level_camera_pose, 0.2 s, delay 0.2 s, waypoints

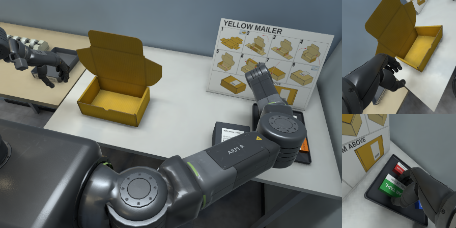R 408 686 558, 0 100 0, 97 0 -23, 50, tips 16 13 124, 21 78 126, 4 78 125, -13 78 122, -27 74 109. L -377 555 595, 0 100 0, -70 0 -71, 31, tips 14 -24 124, 21 -69 125, 4 -69 125, -12 -70 122, -28 -73 109. Base. Camera 712, 2 77 64, 100 -3 0
R602672390500600500597500477050t500500500i500500500m500500500r500500500l500500500 L406639399500600500430500429031t500500500i500500500m500500500r500500500l500500500 B500500500

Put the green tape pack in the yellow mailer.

R599659390500600500599500488035t499511499i500491499m500497500r501497499 Li500501500 B499501500
